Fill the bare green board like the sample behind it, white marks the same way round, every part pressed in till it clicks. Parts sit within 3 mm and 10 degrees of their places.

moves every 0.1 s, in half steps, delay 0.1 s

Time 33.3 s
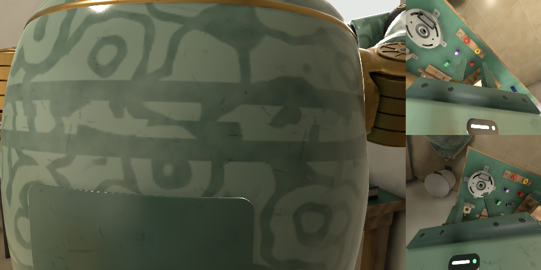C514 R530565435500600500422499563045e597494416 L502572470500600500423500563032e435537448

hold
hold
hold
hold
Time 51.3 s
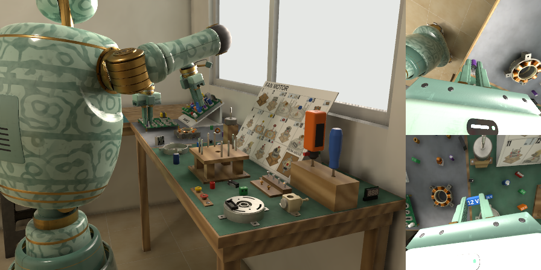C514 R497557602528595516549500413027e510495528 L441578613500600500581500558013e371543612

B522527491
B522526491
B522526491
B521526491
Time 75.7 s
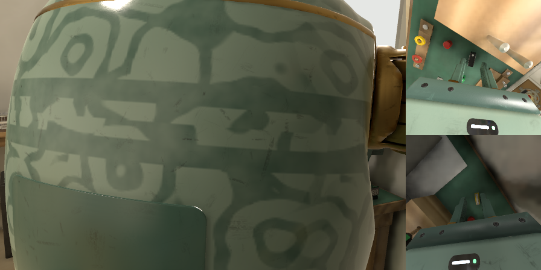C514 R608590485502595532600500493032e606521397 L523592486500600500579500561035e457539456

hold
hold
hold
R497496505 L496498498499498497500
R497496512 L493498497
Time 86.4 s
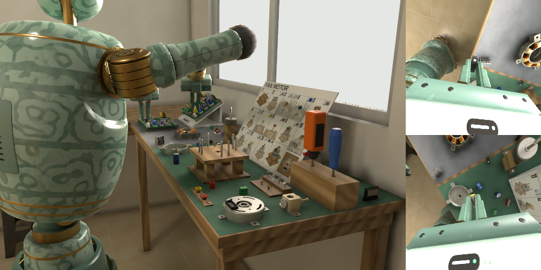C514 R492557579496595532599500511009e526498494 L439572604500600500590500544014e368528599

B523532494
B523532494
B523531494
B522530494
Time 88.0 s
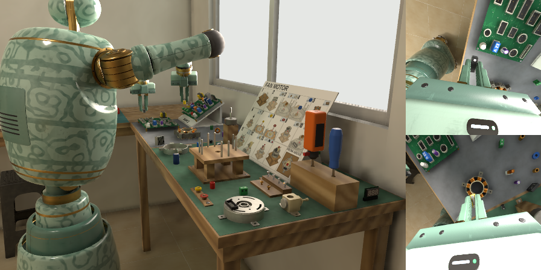C514 R479557632499595533600500504009e506498548 L428572661500600500593500538014e356528663

B516521496
B514520496
B513519496
B513518496
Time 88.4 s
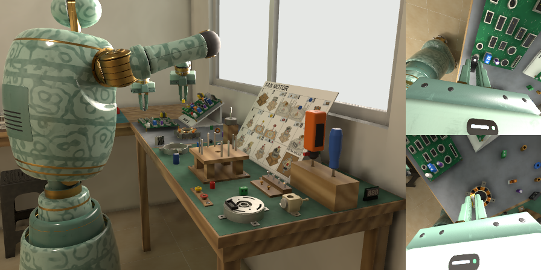C514 R477557642499595533600500503009e503498556 L426572671500600500593500537014e355528674

B513517497
B512516497
B510515497
B509514498
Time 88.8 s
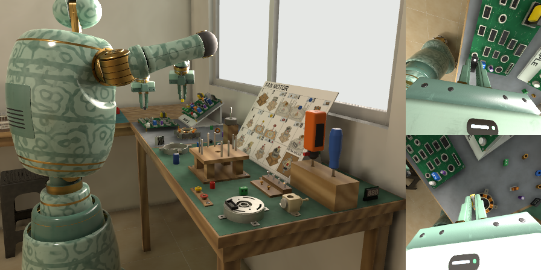C514 R476557649499595533600500502009e501498564 L426572679500600500593500536014e354528683

B509512498
B508511498
B507509498
B506508498
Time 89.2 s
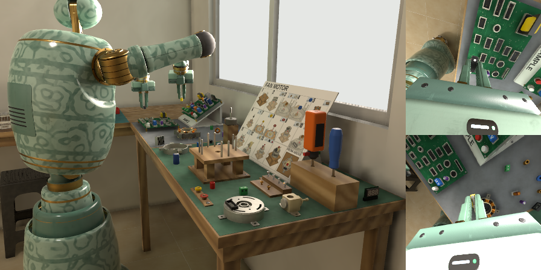C514 R475557655500595533600500501009e500498569 L425572684500600500594500535014e353528688

B505507499
B504506499
B503504499
B502503500
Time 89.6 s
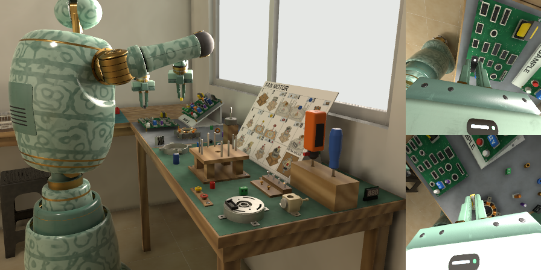C514 R474557657500595533600500501009e499498571 L424572687500600500594500535014e353528692

hold
hold
hold
hold
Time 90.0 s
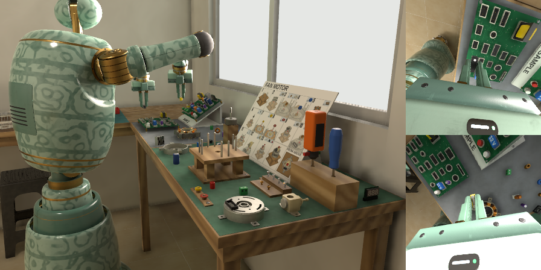C514 R474557658500595533600500501009e499498572 L424572688500600500594500535014e352528692

hold
R499516517 L511508510
R498534537 L526518519
R499550555 L537528529
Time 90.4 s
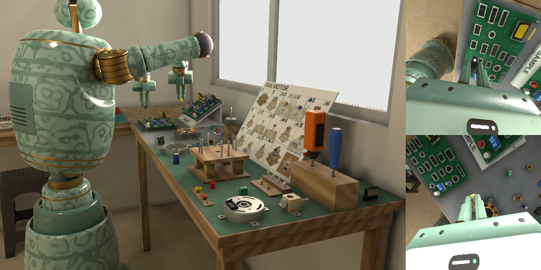C514 R474561661500595532600500501009e497500576 L427574690500600500594500535014e355530691

R499556564 L542532533500502500500
R496560565 L544538534
R497558563 L545542532
R499548550 L533540524
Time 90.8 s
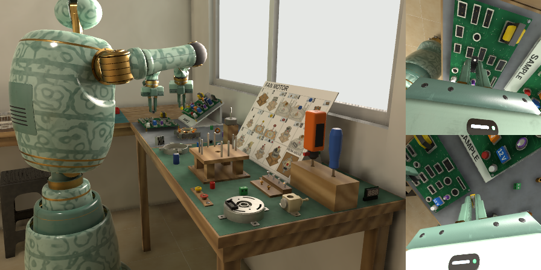C514 R474574675499595532600500501009e490509589 L436583697499600499594501534014e365534687

R498534537 L518532513
R498516519 L506516505
hold
hold
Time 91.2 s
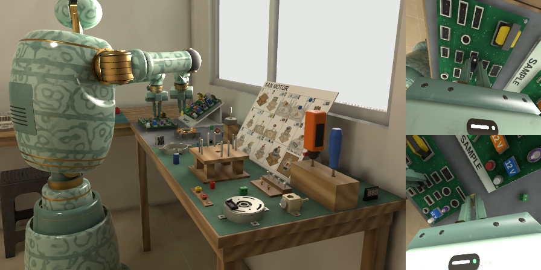C514 R474578681500595533600500501009e487513593 L439587699500600500594500534014e368537685

hold
hold
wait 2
L497510501
L497522501503502499500
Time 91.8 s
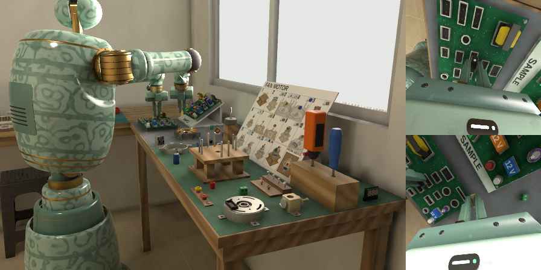C514 R474578681500595533600500501009e487513593 L439587699500600500594500534014e368537685

L499526497
L500522496
L500516496
L499514497
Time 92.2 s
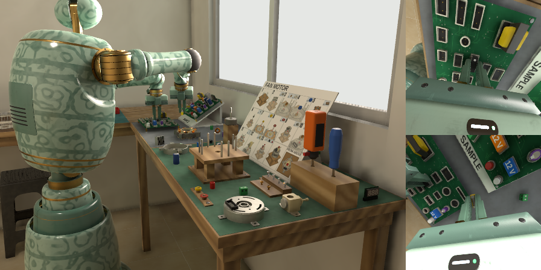C514 R474578680500595533600500501009e487513593 L439592699500600501594499534014e367540684

hold
hold
L498522499
L496526498
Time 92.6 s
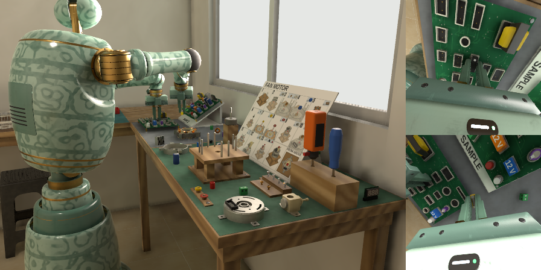C514 R473578680500594533600500501009e487513593 L439592699501600501594499534014e368540684

L496528498
L498524499
L499510497
L499496497
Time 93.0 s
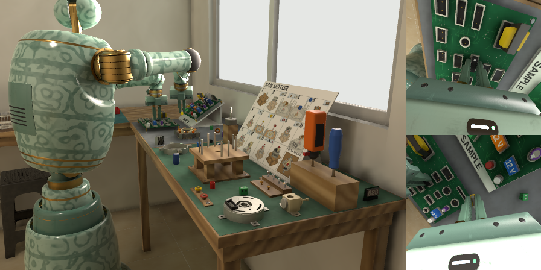C514 R474578680500595533600500501009e487513593 L439592699500600501594499534014e368540684

L501492498
hold
hold
hold
